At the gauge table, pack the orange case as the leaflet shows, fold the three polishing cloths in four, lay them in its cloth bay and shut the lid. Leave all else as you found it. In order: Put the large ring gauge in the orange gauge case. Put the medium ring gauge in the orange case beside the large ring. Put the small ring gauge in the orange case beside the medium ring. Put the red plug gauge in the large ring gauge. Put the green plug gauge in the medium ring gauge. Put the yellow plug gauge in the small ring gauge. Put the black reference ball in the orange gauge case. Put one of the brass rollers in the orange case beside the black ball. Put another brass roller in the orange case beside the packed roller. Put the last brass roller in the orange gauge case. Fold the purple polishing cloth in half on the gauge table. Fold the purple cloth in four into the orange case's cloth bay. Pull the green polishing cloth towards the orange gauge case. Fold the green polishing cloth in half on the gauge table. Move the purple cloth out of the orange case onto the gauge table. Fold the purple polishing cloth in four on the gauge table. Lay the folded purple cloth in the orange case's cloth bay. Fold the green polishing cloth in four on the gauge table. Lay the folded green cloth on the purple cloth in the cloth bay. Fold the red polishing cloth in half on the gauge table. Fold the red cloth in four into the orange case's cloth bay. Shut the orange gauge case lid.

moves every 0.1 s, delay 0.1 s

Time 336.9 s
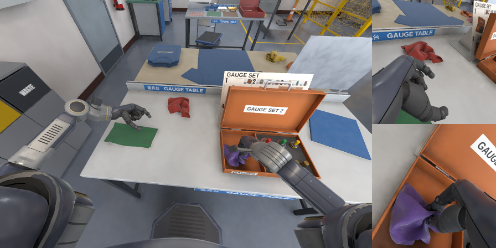C552 R562637319500600500517500599000t514536626i525548625m507550626r490543556l478542551e612601237 L451613343572564473466500406042t515492624i515414625m507456574r490460566l479461559e379588259 E505552

R496471501501497500500e506491516
R495471501501497500500e507490518
R494472501501497500500e505491519
R493473501501496500500e504491519
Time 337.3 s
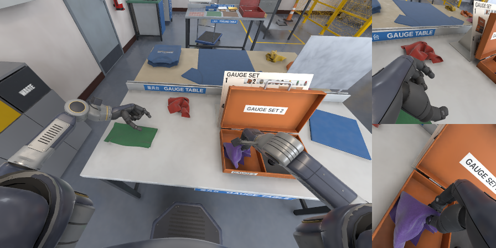C552 R560624320500600502513498599000t514536626i525548625m507550626r490543556l478542551e615598244 L451613343572564473466500406042t515492624i515414625m507456574r490460566l479461559e379588259 E505552

R493474502501496500500e504490519
R492475502502496500500e503489519
R490475502502496500500e503489521
R488475503502495501500e501489522
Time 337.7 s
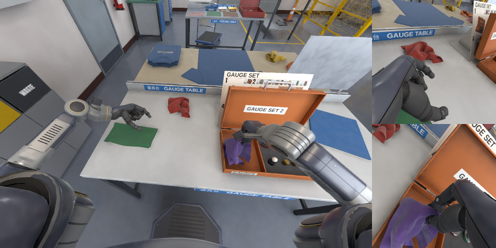C552 R556613321500600504507496600000t514536625i525548625m507550626r490543556l478542551e616593252 L451613343572564473466500406042t515492624i515414625m507456574r490460566l479461559e379588259 E505552

R486475503503494501500e500488522
R484475503504494500500m497481488
R483476503504493500500
R482477504503493500500
